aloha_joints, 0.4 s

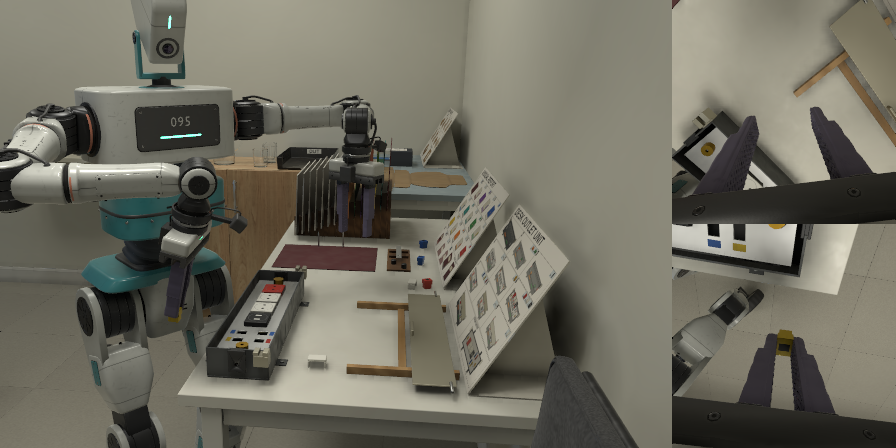R joints 80 34 -85 97 -88 102 22, 406 -169 140, -25 -10 -96, 65 -75 -9, 17. L joints 93 74 -90 121 92 -92 -32, 375 326 194, 0 0 -100, 98 18 0, 60. Torso joints 392. Base. Camera 1358 -638 579, -71 65 -26, 67 74 1
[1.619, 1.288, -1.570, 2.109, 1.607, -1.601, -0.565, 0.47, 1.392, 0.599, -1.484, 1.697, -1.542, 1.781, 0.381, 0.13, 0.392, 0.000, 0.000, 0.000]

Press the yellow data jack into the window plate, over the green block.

[1.618, 1.289, -1.569, 2.109, 1.608, -1.600, -0.565, 0.47, 1.365, 0.317, -1.508, 1.492, -1.579, 1.740, 0.451, 0.00, 0.392, 0.000, 0.000, 0.000]
